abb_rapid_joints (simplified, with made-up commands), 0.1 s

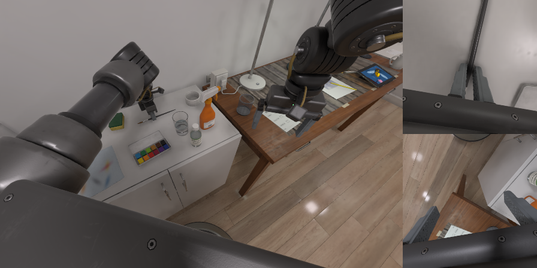R joints 130 17 -115 118 -61 29 -170, 441 -121 287, 0 0 -100, 0 100 0, 110. L joints 91 0 127 58 57 19 -19, 623 415 12, 0 0 -100, -72 -70 0, 12. Torso joints 710. Base. Camera 123 18 618, 59 15 -79, 24 -97 0
T_ROB_R: MoveAbsJ [130.4,16.8,-114.6,118.0,-61.4,28.6,-169.9], v10, fine, tool0;
T_ROB_R: g_MoveTo 110.0;
T_ROB_L: MoveAbsJ [90.8,-0.3,127.4,58.4,57.3,19.2,-19.5], v10, fine, tool0;
T_ROB_L: g_MoveTo 12.5;
Set_torso [710.1];
Set_base [0.0,0.0,0.0];

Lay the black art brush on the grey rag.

T_ROB_L: MoveAbsJ [90.8,-0.4,127.4,58.7,57.2,19.0,-19.6], v20, fine, tool0;
T_ROB_L: g_MoveTo 9.5;
